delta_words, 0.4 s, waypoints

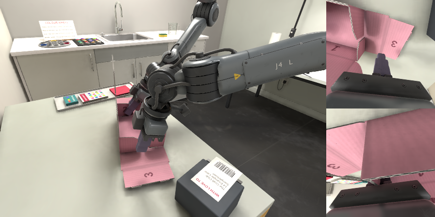R -138 416 669, -58 80 -16, 27 0 -96, 7. L -47 351 376, -29 96 5, 26 13 -96, 0. Base. Camera 441, 2 51 86, 100 -4 0

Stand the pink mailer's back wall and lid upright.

R right 7 down 10 away 3 tipleft 1 close 7 L right 32 down 36 near 72 tipaway 6 tipright 2 B500500500
